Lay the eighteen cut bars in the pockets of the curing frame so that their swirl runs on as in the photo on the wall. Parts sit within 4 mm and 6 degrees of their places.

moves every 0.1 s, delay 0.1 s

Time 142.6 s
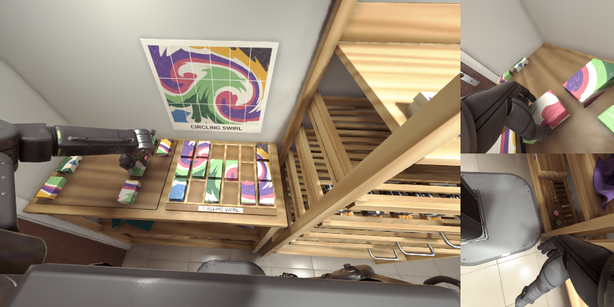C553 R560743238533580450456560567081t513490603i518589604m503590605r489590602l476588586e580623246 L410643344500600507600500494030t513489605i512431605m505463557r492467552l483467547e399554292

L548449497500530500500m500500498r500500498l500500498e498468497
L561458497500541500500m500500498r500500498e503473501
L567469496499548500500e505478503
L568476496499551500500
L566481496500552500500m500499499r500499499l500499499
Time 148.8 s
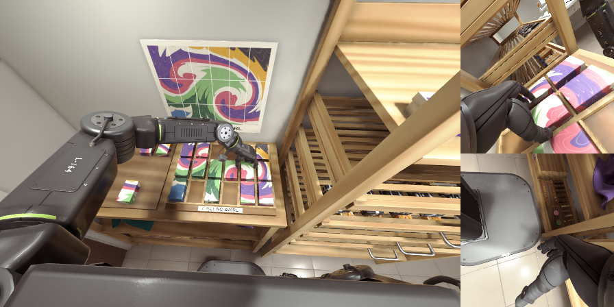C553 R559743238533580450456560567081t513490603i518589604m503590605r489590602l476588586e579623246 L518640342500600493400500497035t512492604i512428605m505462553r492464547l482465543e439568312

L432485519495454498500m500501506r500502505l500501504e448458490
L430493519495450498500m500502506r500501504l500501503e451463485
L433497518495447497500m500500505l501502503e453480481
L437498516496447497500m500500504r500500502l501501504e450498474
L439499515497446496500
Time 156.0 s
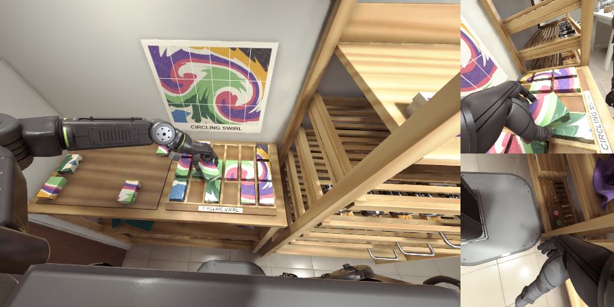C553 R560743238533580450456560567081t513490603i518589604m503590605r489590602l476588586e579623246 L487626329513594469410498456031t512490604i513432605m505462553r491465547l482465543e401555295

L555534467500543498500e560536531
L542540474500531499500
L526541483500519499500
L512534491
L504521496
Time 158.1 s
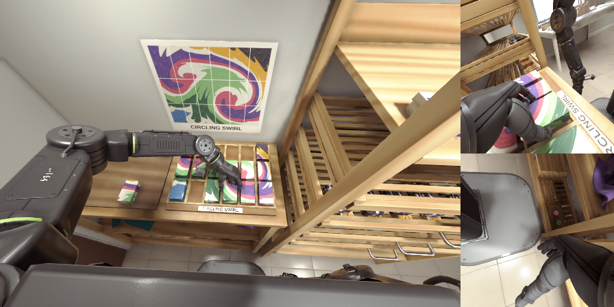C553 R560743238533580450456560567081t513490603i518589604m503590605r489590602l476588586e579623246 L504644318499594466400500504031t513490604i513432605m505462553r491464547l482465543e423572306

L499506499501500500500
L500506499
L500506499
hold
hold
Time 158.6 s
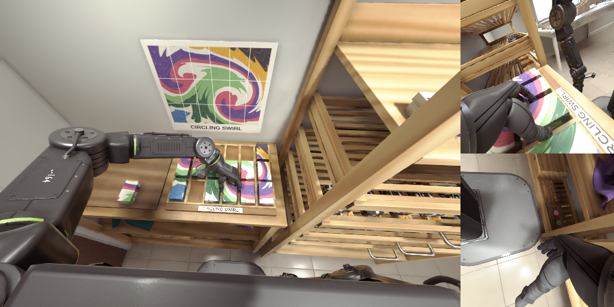C553 R560743238533580450456560567081t513490603i518589604m503590605r489590602l476588586e579623246 L504647318499594467400500504030t513490604i513432605m505462553r491464547l482465543e423573305

hold
L500501499t501489499i501511499
Lt500497500i500503500
Lt500501500i500499500
Lt500501500i500499500
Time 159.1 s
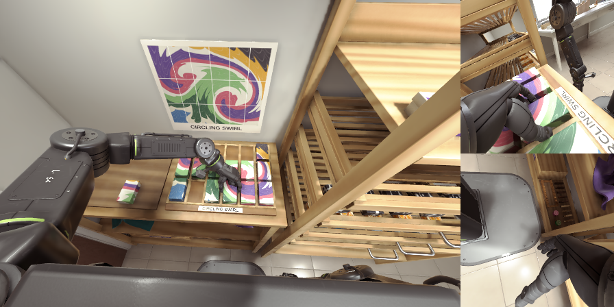C553 R560743238533580450456560567081t513490603i518589604m503590605r489590602l476588586e579623246 L504647318499594467400500504032t513491605i513431606m505462553r491464547l482465543e423574305

Lt500502500i500498500
hold
L499496499t500502500
L496483500500499500500
L490471502501497500500t500503500i500499500e485479500
L471465510503490500500e467471492
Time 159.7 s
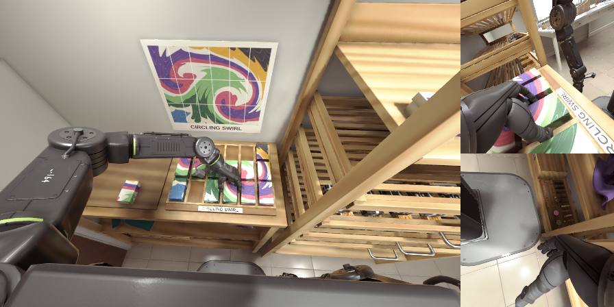C553 R560743238533580450456560567081t513490603i518589604m503590605r489590602l476588586e579623246 L504645319499594467400500503034t513492605i513428605m505462553r491464547l482465543e423573305

L452468517504481500500e451469481
L433478523506472500500t499500500i500501500m500501504r500500502l500502502e440474468
L422488526507466501500t500499500m500500505r500502505l500501504e438478459
L417494527507461502500m500500506r500501503e441480453
L415498526507458503500t500499500m500500505r500502503l501500502e447481450
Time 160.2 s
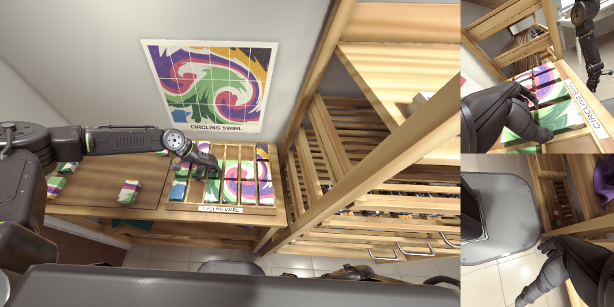C553 R560743238533580450456560567081t513490603i518589604m503590605r489590602l476588586e579623246 L483636326507596474404500474035t513493605i513429606m505463557r491465550l482467545e405562297

L415498525507455504500m500501504r500502503l500500501e454480450
L415499522507453505500l500500501e460481450
L415499519506451506500m500500502r500500502l500500501e466487450
L416499516506450506500l500500501e471492451
L417498513505449507500r500499501l500500501
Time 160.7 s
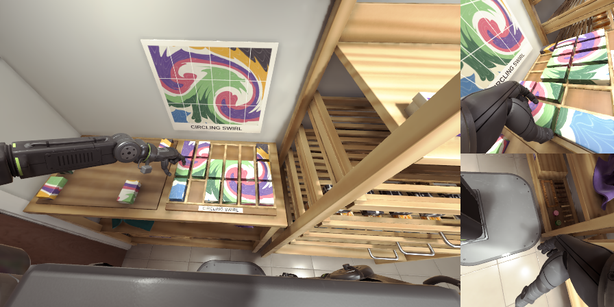C553 R560743238533580450456560567081t513490603i518589604m503590605r489590602l476588586e579623246 L450636336512599489437499423034t513493605i513429606m505464562r491467554l482467547e387555278

L417498511504448508500l500500501
L417498508503447508500r500500501l501500501
L417499505502447509500r500500501l501500501
L416499501501447509500
L416498498500447510500l500500501
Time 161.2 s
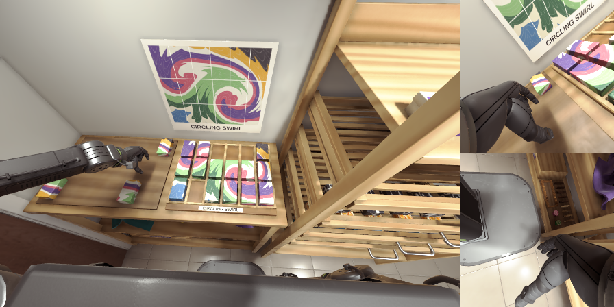C553 R560743238533580450456560567081t513490603i518589604m503590605r489590602l476588586e580623247 L418636339507600499500499400034t513493605i513429606m505463562r492466555l482467549e380555261

L415498495499447510500
L415498491497447509500
L414499487496448508500
L414499484495449508500
L413499481494451507500
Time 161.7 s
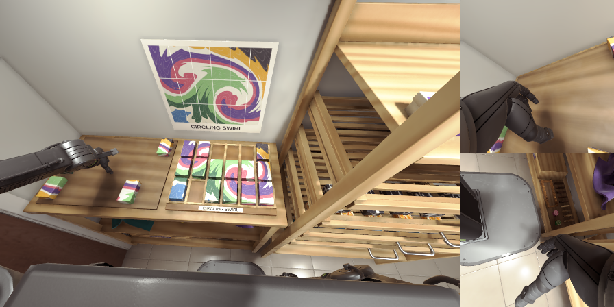C553 R560743238533580450456560567081t513490603i518589604m503590605r489590602l476588586e580623247 L385635336498600497564499423034t513493605i513429606m505463563r492466556l482467550e379555256

L414499479493453506500e502498511
L415499476492456505500
L417499476492459505500
L422502476492464504500
L432507478493470503500
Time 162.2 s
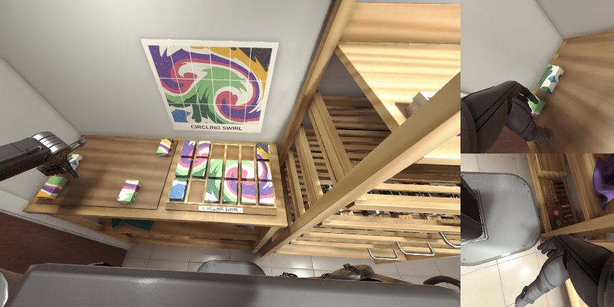C553 R560743238533580450456560567081t513490603i518589604m503590605r489590602l476588586e580623247 L352636327497599486596499473034t513493605i513429606m505463563r492466556l482467550e380555259

L448514482495478502500
L464518487497486502500
L480515493498492501500
hold
hold
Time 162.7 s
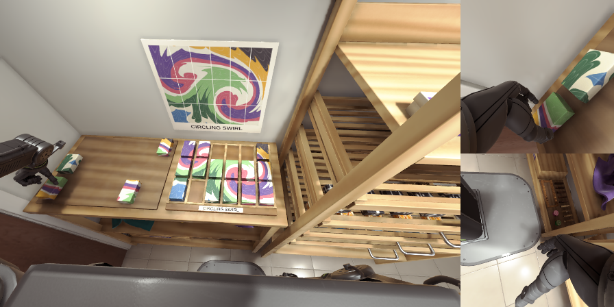C553 R560743238533580450456560567081t513490603i518589604m503590605r489590602l476588586e580623246 L334641321500598480600500498034t513493605i513429606m505463563r492466556l482467550e383559267

hold
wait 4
L502499499
hold
hold
L502499499
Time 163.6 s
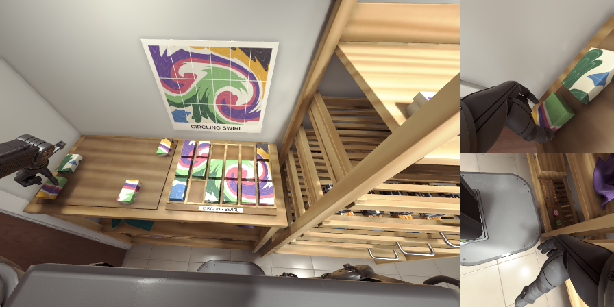C553 R560743238533580450456560567081t513490603i518589604m503590605r489590602l476588586e580623247 L334642321500598479600500499034t513493605i513429606m505463563r492466556l482467550e384560269

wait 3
L499500497500502500500t500504500i500496500
L497502496500503500500
L497505496i500496500
L498509497
L500513498
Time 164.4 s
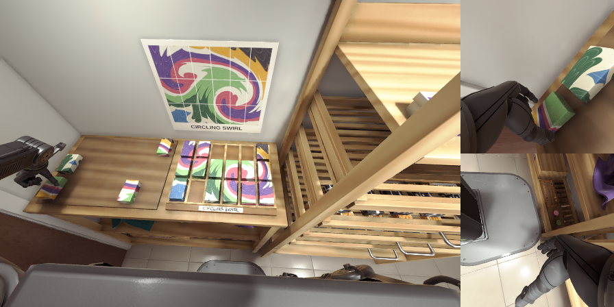C553 R560743238533580450456560567081t513490603i518589604m503590605r489590602l476588586e580623247 L334643320499598479600500496039t513496605i513425606m505463563r492466556l482467550e383560268

L501516499
L501513499
hold
hold
hold
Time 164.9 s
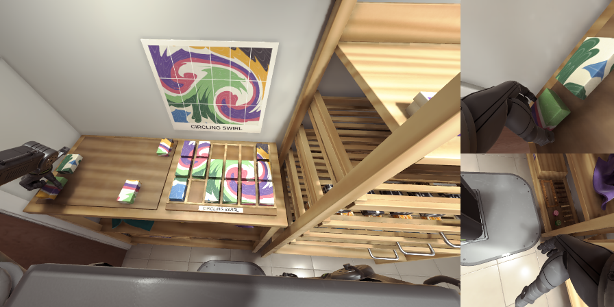C553 R560743238533580450456560567081t513490603i518589604m503590605r489590602l476588586e580623246 L333648320499598479600500496040t513497605i513424606m505463563r492466556l482467550e385563270

hold
Lt500498500i500502500
Lt500496500i500504500
hold
Lt500496500i500504500
Lt500497500i500504500
Lt500497500i500504500
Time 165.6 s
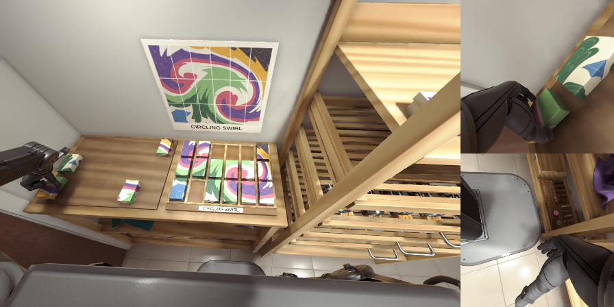C553 R560743238533580450456560567081t513490603i518589604m503590605r489590602l476588586e580623246 L333648320499598479600500496034t513492605i513429606m505463563r492466556l482467550e385563270

Lt500497500i500499500
Li500503500
Lt501492499i501509499m500500498r500500498l501500499
Lt501487498i501516498m500500497l501500498
L501496499t501486498r500500497
L501482500t500484498i501517498m500500497l500500498
L505467501500501500500m500500497r500500498l500500498
L521456505500507500500r500500498
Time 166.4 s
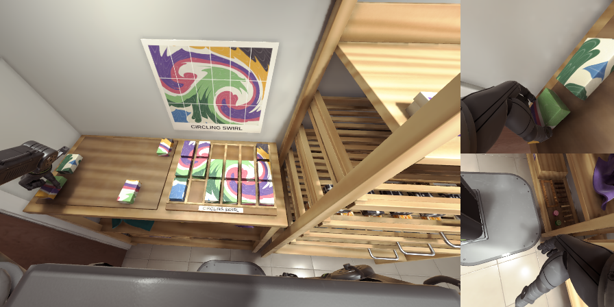C553 R560743238533580450456560567081t513490603i518589604m503590605r489590602l476588586e580623246 L333646320499598479600500496030t513490604i512432605m505463559r492466553l482467547e385563270

L542455509500515500500m500500497r500500498l500500498
L564465514500525500500
L579478518500532500500t501483498m500500498r500500498l500499498
L588489520500538500500m500500498r500500498
L592495521500542500500e497494494
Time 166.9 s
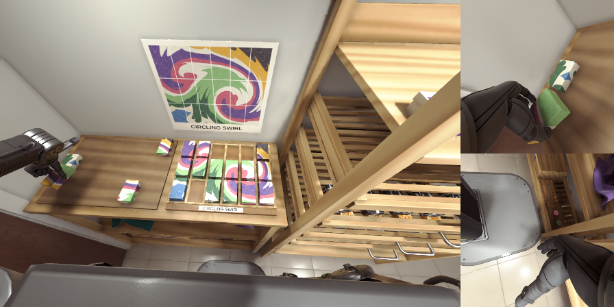C553 R560743238533580450456560567081t513490603i518589604m503590605r489590602l476588586e580623247 L352633326493598480596500471030t512490604i512432605m505463555r492467550l482466545e380555260

L594498521500546499500
L595499520500548499500m500499499r500499499l500499499
L595500519500550499500
L595500519500552499500
L595500519500553499500
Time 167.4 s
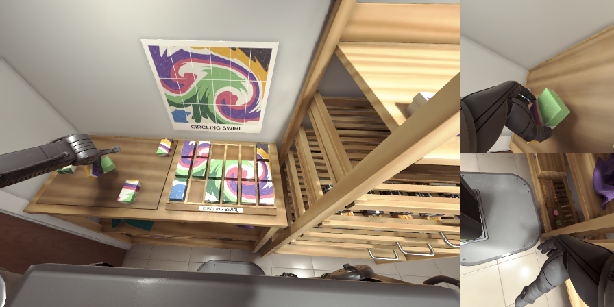C553 R560743238533580450456560567081t513490603i518589604m503590605r489590602l476588586e580623247 L386632335482598487561501421031t512490604i512432605m505462553r492466548l482465543e380555259

L595500519500555499500r500499499e509503524
L595500519500555499500e512501530
L594500519500556499500
L594500519500556499500
L593500518499556499500
